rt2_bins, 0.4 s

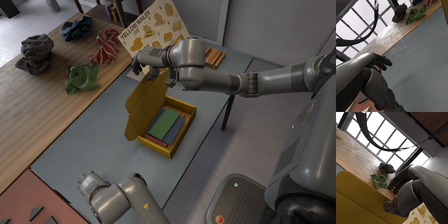R 610 -23 298, 40 3 -92, 91 7 40, 28, tips 17 25 123, 26 69 125, 6 69 124, -14 68 121. L 557 340 113, 14 1 -99, -99 0 -14, 96, tips 17 17 120, 30 -110 121, 6 -111 123, -18 -111 119. Base. Camera 230 311 794, 37 -41 -83, -83 -55 -10

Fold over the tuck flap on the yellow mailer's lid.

0 128 128 116 128 128 128 210 128 131 128 128 122 128 128 124 128 128 123 128 128 128 128 128 128 128 0 128 128 128 128 128 128 128 128 128 128 128 128 128 128 128
